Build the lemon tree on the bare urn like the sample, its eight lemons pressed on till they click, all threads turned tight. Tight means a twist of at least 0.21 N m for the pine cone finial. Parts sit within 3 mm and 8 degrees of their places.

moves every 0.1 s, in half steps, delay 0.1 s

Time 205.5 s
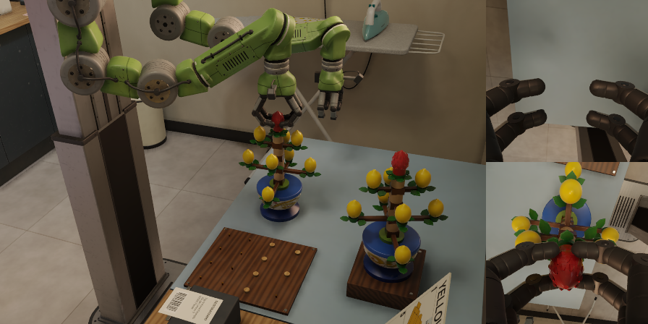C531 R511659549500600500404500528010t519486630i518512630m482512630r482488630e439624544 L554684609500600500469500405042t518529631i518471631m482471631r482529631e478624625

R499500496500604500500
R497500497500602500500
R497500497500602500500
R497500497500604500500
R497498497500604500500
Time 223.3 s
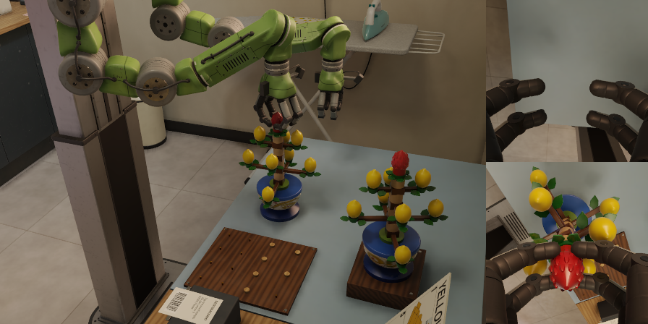C531 R511660548500600500567500426009t518487630i518512630m482512630r482488631e438623544 L554684609500600500469500405042t518529631i518471631m482471631r482529631e478624625

R497496500i500501500m500501500r500499500
Rt500498499i500502499m500502499r500498499
Rt500498499i500502499m500502499r500498499
Rt500497499i500503499m500503499r500497499
Rt500495501i500506500m500506500r500495500
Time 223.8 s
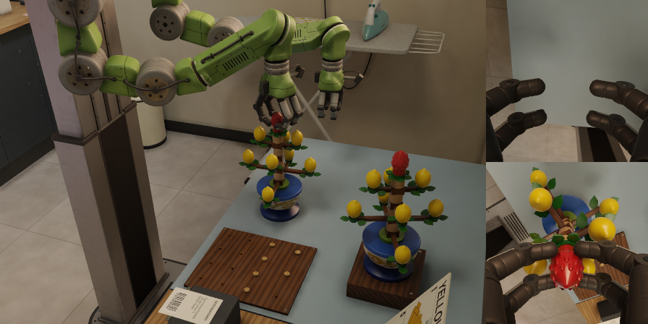C531 R511659548500600500567500426014t518484630i518514631m482515630r482485631e438623544 L554684609500600500469500405042t518529631i518471631m482471631r482529631e478624625

Rt500497501i500506500m500505500r500495500
Ri500503500m500503500r500497500
hold
R496500499500476500500
R496500499500432500500r500501500
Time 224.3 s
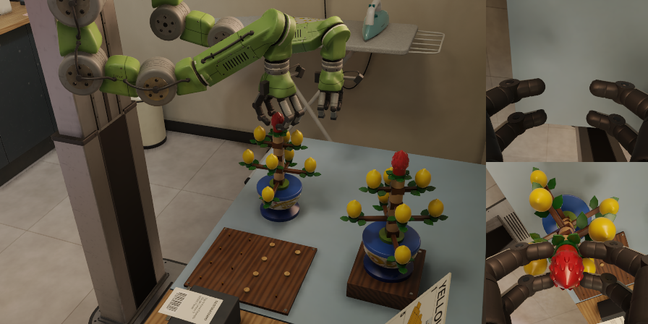C531 R511659548500600500569500427023t518480631i518520631m482520630r482480631e438623544 L554684609500600500469500405042t518529631i518471631m482471631r482529631e478624625

R497498500500402500500
R497498500500394500500
R497498500500392500500
R499498499500392500500e494476500 Le503502500
R499498499501392499500
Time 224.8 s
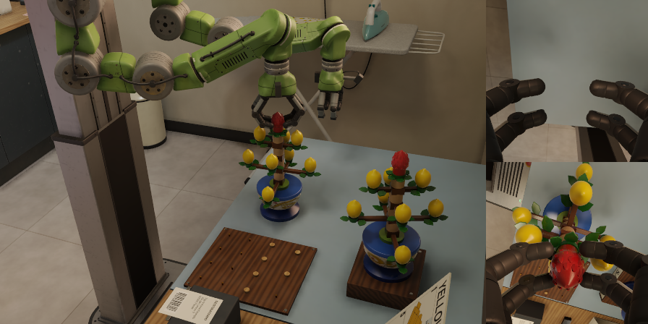C531 R511659548500600500599500511023t518480631i518520630m482520630r482481631e437619544 L554684609500600500469500405042t518529631i518471631m482471631r482529631e478624625

R497500500501392499500
R496500499500392500500
R497498500500392500500
R497498500500394500500e503496500
R497498500500394500500
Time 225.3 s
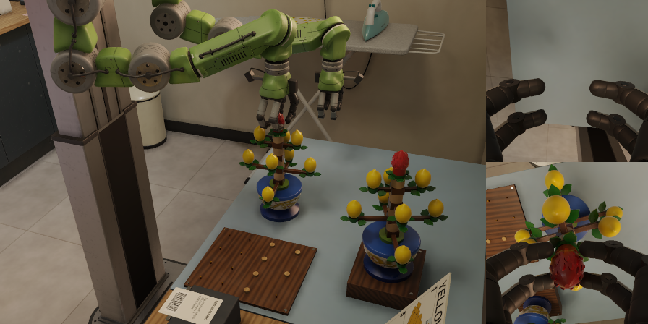C531 R511659548500600501543499590023t518480631i518520630m482520630r482481631e436614543 L554684609500600500469500405042t518529631i518471631m482471631r482529631e478624625

R497498500500392500500e503498500
R497498500500392500500e503502500 Le503494500
R497500500500392500500
R497498500501392499500e501498499
R496500499501392499500e503506500
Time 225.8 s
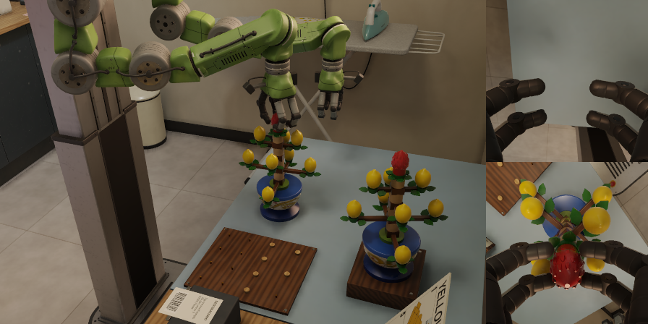C531 R511659549499600500447499585023t518480631i518520630m482520630r482481631e436613543 L554684609500600500469500405042t518529631i518471631m482471631r482529631e478624625

R497498497499392499500
R499498499499392499500
R497498500500392500500
R497498500500392500500t500505500i500495500m500495500r500505500
R497498500500394500500
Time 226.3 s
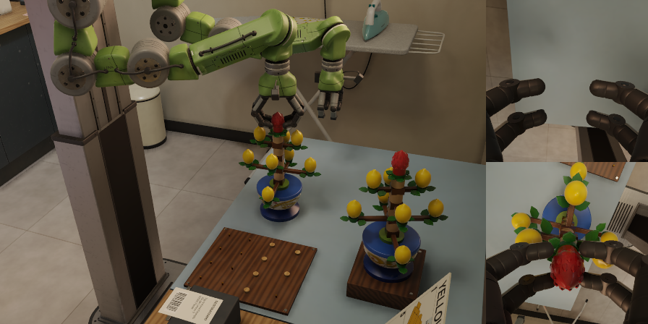C531 R511659548499600500400499499023t518481631i518519630m482520630r482481631e435611543 L554684609500600500469500405042t518529631i518471631m482471631r482529631e478625625

R497500500500418500500t500504500i500495500r500505500
R497498500500460500500t500503500i500495500m500495500r500505500
R497500500501494499500t500503500i500495500m500501500r500500499
R497506500501516499500t500498500i500499500m500499500r500501499
R496508499500542500500t500501498i500495497m500494497r500506497
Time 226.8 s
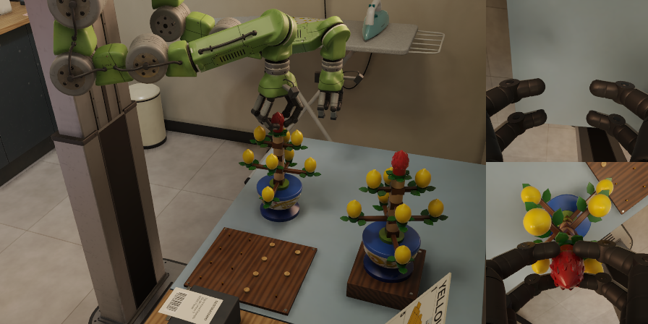C531 R511659549500600500410500456011t518486631i518513631m482515630r482486631e435608543 L554684609500600500469500405042t518529631i518471631m482471631r482529631e478625625

R497506500500576500500t500505496i500490494m500488494r500511495
R497504500500598500500t500508495i500487492m500486492r500515492
R499502499500604500500m500488493
R499500499500604500500t500507496i500488493m500487493r500514493
R499500499500606500500t500507497i500488494m500487494
